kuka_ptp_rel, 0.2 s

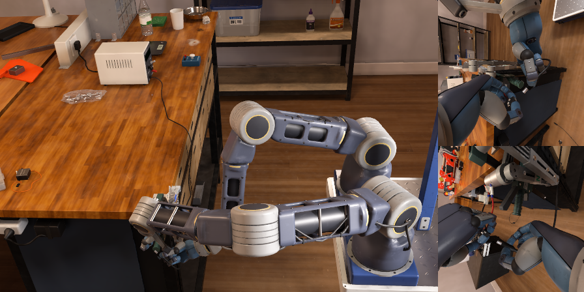R joints -14 64 15 106 18 -60 117, 795 103 966, 82 57 7, 41 -51 -76, 2, tips 16 26 90, 16 44 92, 5 38 53, -8 36 47. L joints 34 74 64 76 140 -45 79, 829 78 989, 48 4 -88, 31 93 21, 0, tips 15 -26 90, 16 -42 91, 5 -37 58, -9 -34 52. Torso joints 656. Camera 476 1069 2003, 11 -82 -56, -99 -9 -6

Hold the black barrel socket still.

R: PTP_REL {A1 -0.03, A2 0.01, A3 0.12, A4 -0.05, A5 0.26, A6 -0.11, A7 0.10}
R: GRIP(0.0)
L: PTP_REL {A1 0.02, A2 0.04, A3 -0.02, A4 -0.01, A5 0.00, A6 0.01, A7 -0.05}
L: GRIP(0.0)
L: SET_thumb({thumb_x 0.5, thumb_y -1.5, thumb_z -1.0})
